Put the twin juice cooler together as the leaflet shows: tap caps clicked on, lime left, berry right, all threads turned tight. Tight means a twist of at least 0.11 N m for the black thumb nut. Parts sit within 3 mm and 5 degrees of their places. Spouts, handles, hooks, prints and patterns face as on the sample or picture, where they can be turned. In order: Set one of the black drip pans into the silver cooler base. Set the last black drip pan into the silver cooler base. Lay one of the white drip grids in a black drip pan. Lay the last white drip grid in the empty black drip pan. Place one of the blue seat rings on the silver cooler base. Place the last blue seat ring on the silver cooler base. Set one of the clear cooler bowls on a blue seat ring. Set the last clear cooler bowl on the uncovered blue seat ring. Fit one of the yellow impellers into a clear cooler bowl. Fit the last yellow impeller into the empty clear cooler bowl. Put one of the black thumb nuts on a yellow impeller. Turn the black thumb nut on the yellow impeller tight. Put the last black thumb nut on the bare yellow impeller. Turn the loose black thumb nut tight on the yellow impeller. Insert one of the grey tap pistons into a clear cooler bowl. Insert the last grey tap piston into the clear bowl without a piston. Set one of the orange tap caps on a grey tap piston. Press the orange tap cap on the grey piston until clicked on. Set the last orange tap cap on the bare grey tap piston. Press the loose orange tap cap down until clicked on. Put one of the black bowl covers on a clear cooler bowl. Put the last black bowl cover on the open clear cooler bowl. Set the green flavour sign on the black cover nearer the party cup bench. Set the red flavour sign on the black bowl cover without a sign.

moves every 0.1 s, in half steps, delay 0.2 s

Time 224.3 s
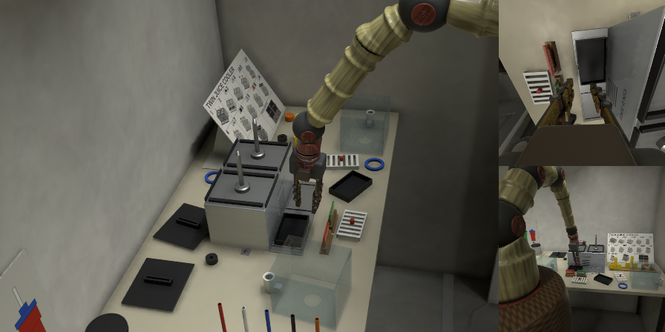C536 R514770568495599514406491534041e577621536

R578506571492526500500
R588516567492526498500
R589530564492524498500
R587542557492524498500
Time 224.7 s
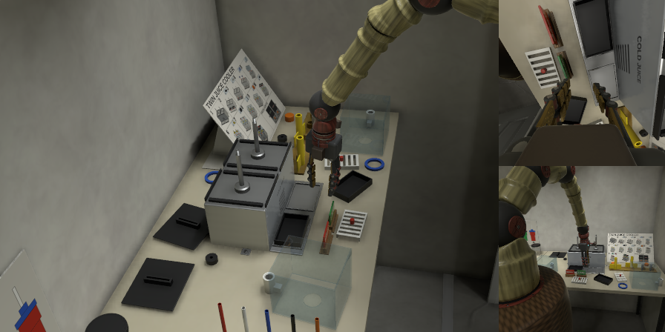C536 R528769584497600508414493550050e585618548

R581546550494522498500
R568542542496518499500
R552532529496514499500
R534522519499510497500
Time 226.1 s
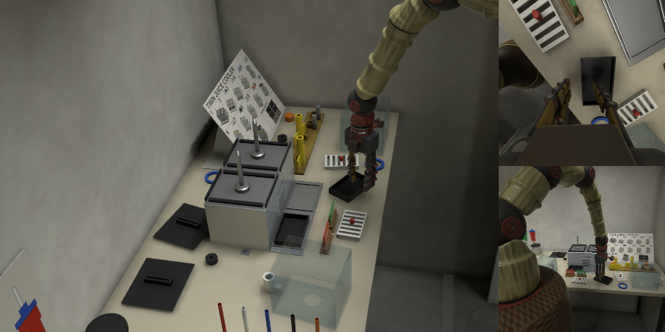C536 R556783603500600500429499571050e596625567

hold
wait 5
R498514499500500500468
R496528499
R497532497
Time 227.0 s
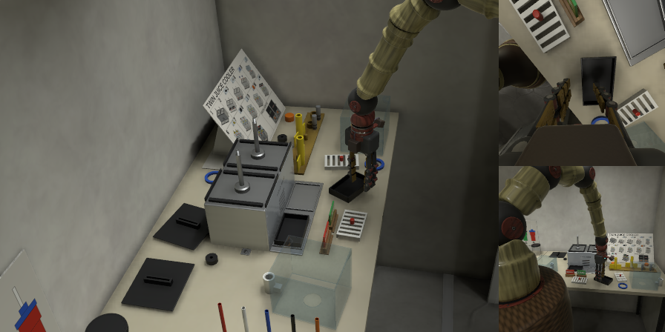C536 R556783603500600500429499571050e596624567

R499526497
R499516497
R499504497
hold
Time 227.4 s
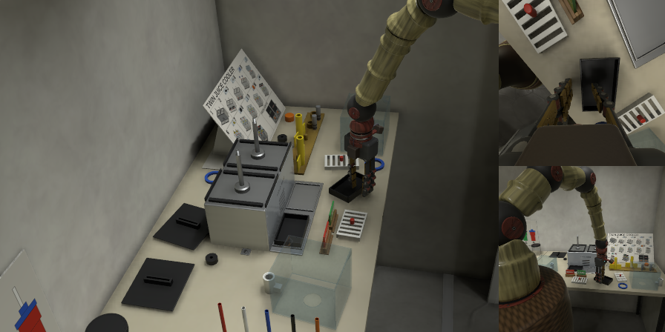C536 R556788603500600500429500571043e594630569

R501498496500500500478
hold
hold
hold
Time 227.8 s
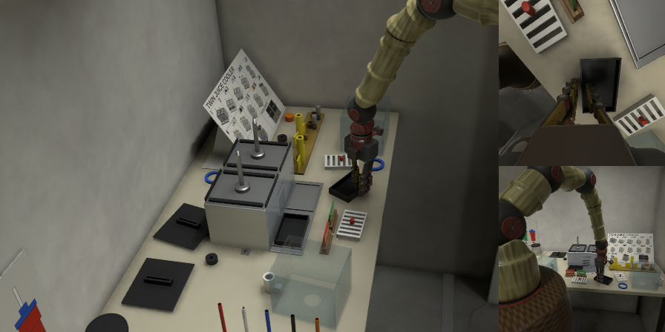C536 R556790603500600500429500571018e594630569

hold
hold
hold
hold
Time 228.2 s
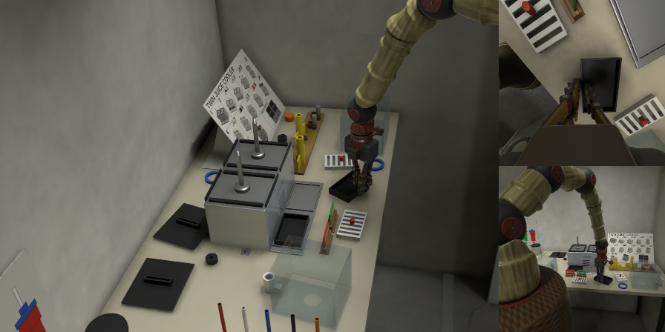C536 R556790603500600500429500571007e594630569

hold
hold
hold
hold
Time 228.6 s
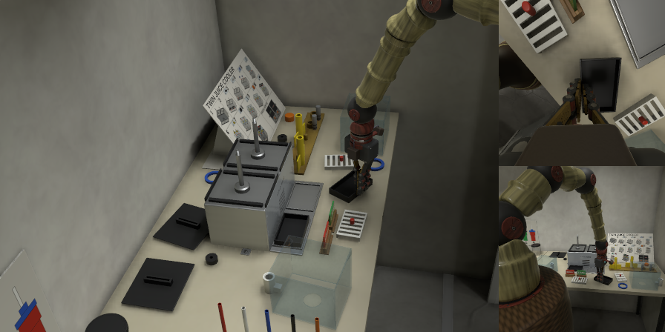C536 R556790603500600500429500571002e594630569

R498482499
R496466499500498500500
R487456500500496500500
R477458499500492500500
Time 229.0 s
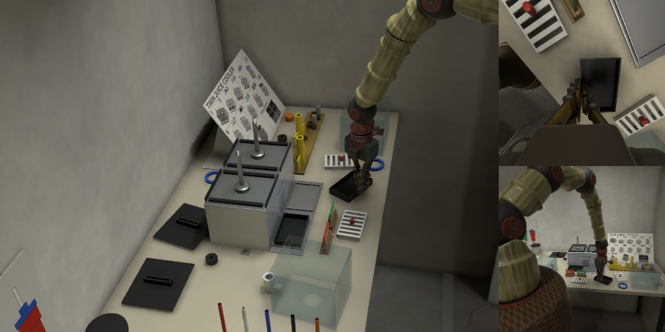C536 R556789603500600500429500571002e595629569

R458470501500484500500
R441486502500476500500
R419496498500466500500
R402498492500460500500
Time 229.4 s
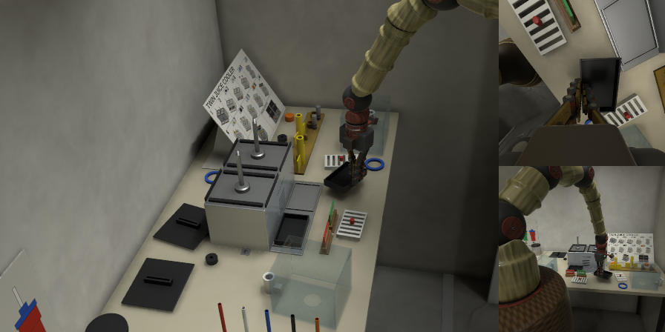C536 R551780604499600500424499566002e594625566

R402504484502460501500
R414510479501464503500
R440514479501474503500
R459514483499482502500
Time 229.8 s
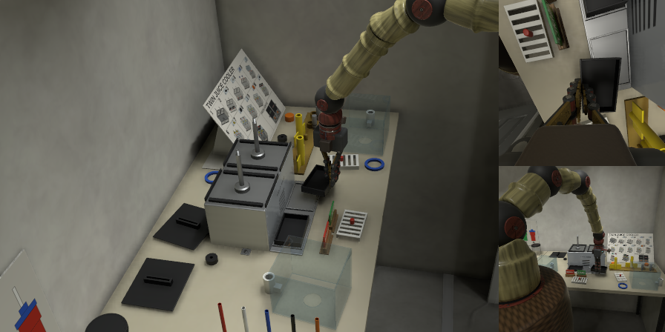C536 R534780603500600500411500545002e586633563

R476510488499490502500
R487506494499494502500
R495502494
hold
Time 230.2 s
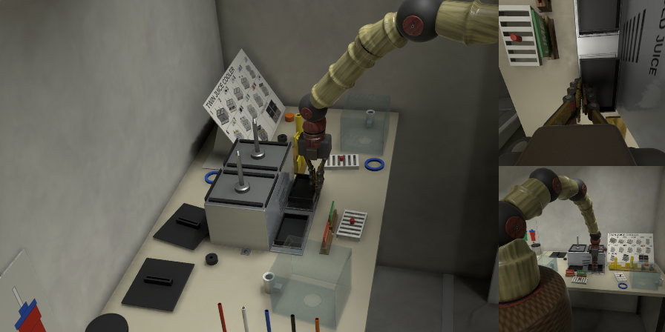C536 R521783599500600500404500528002e581639560

hold
hold
hold
hold
hold
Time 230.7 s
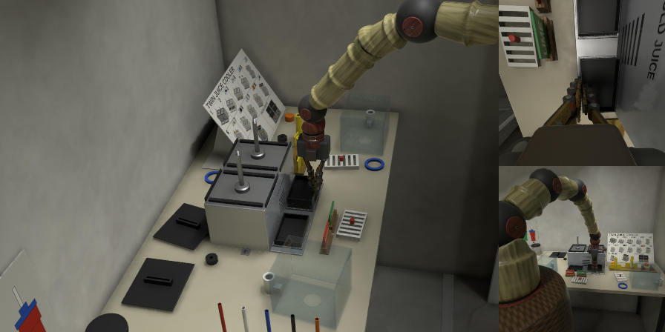C536 R521784599499600499404499527002e581640560

R500500500501500509500
R500502500502500515500
R501504498500500513500
R501506498498500508500
R501508498
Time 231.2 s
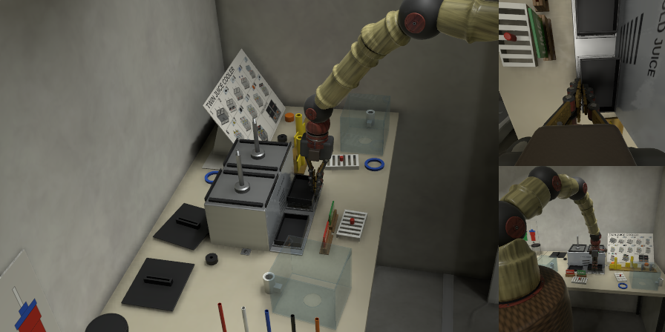C536 R521784599492600500404493527002e583638561

R501506498
R501504498
R501502498
R503502499
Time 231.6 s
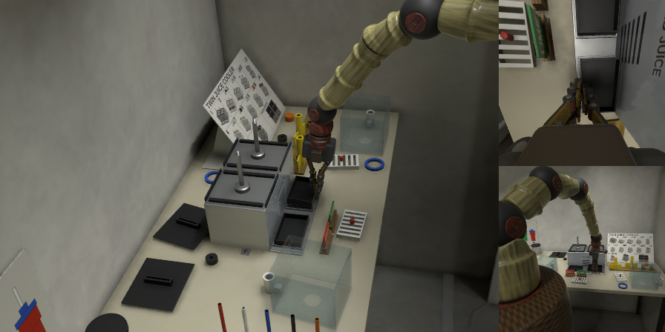C536 R521786599490600499404491527002e583638562

R502502501501500498500
R500502500502500494500
R498502499504500495500
R499502497503500497500
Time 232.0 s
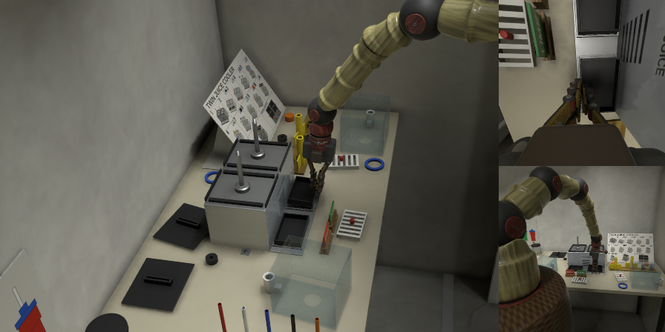C536 R521786599491600499404492527002e583639562

R499502497501500496500
R497502497
R497504497
hold
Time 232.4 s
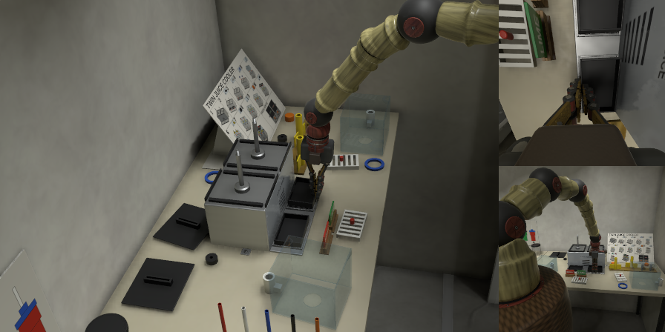C536 R521787599495600500404495527002e582640561

R499500497
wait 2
R499500497500500500510
R499500497500500500507
hold
